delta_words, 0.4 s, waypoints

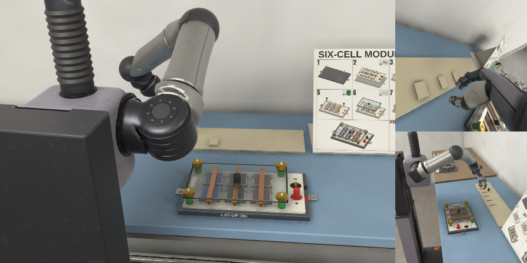R -101 588 1259, 4 100 1, 95 -4 30, 24, tips 12 21 104, 19 58 106, 6 58 105, -8 34 55. Base. Camera 694, -2 45 89, 100 5 0

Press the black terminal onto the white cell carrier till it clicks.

R left 95 down 17 away 93 ccw 36 open 1t500500500i500500500m500500500r500500499 B500500500
